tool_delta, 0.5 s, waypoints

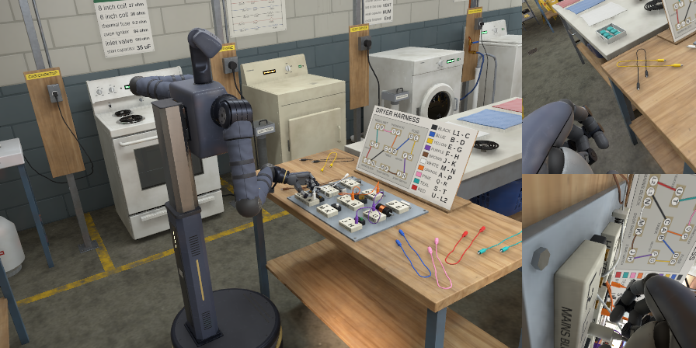R 160 824 1728, 58 46 -68, 78 -6 63, 14, tips 17 27 107, 17 67 108, 6 44 73, -10 40 63, -22 40 58. L -230 593 2289, 11 94 -32, -94 0 -33, 13, tips 17 -27 106, 18 -67 108, 6 -44 74, -10 -40 66, -21 -39 60. Base. Camera 865, -3 38 92, 100 8 0

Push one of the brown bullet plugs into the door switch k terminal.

R461508441493513495500t500500501i500500500m500500500r500501503l501500502 L500500500t500500500i500500500m500500500r500500499l501500500
